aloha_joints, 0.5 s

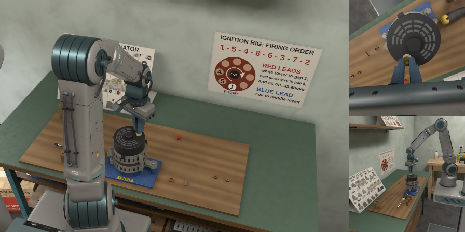R joints -22 10 -24 125 5 45 -162, 436 2 216, 0 -1 -100, 38 92 0, 9. Torso joints 590. Base. Camera -416 -314 1087, 73 17 -67, 26 -96 4
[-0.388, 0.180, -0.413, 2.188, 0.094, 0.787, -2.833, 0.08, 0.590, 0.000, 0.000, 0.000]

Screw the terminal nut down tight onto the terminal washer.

[-0.487, 0.192, -0.523, 2.184, 0.127, 0.795, -1.862, 0.00, 0.590, 0.000, 0.000, 0.000]
